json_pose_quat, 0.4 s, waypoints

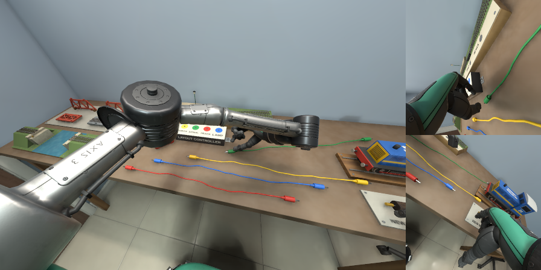R 339 -376 47, -10 0 -100, 100 0 -10, 72, tips 15 -12 123, 15 106 124, 6 43 74, -10 40 67, -21 39 60. L 539 15 48, -14 63 -76, -93 -34 -10, 12, tips 15 -28 124, 15 -65 125, 6 -44 74, -10 -40 66, -21 -39 60. Base. Head 15 31. Camera 183 23 418, 70 22 -68, 25 -97 -6
{"right": {"position": [0.339, -0.376, 0.047], "rotation": [0.035, -0.706, -0.706, 0.035], "gripper": 0.072, "thumb": [0.015, -0.012, 0.123], "index": [0.015, 0.106, 0.124], "middle": [0.006, 0.043, 0.074], "ring": [-0.010, 0.040, 0.067], "little": [-0.021, 0.039, 0.060]}, "left": {"position": [0.539, 0.015, 0.048], "rotation": [0.236, -0.779, 0.523, 0.251], "gripper": 0.012, "thumb": [0.015, -0.028, 0.124], "index": [0.015, -0.065, 0.125], "middle": [0.006, -0.044, 0.074], "ring": [-0.010, -0.040, 0.066], "little": [-0.021, -0.039, 0.060]}, "base": [0.000, 0.000, 0.000], "head": [0.257, 0.538]}

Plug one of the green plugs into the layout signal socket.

{"right": {"gripper": 0.071, "middle": [0.006, 0.043, 0.075]}, "left": {"position": [0.538, 0.018, 0.008], "rotation": [0.244, -0.762, 0.550, 0.242], "gripper": 0.011}}
